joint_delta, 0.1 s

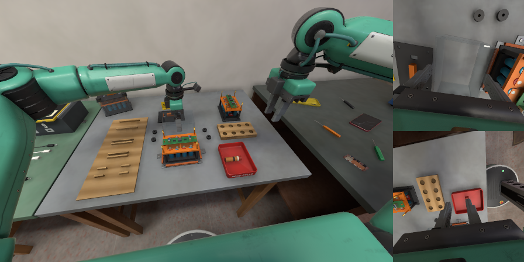R joints 129 64 -103 123 -63 100 -31, 429 -298 204, 0 0 -100, -100 0 0, 31. L joints 104 16 -100 87 103 -84 -21, 605 1 69, 0 -1 -100, -100 0 0, 110. Torso joints 523. Base. Head -8 45. Camera 136 -13 457, 70 -10 -71, -14 -99 0

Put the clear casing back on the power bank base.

L495501498504495504502500 B500500500 E501500
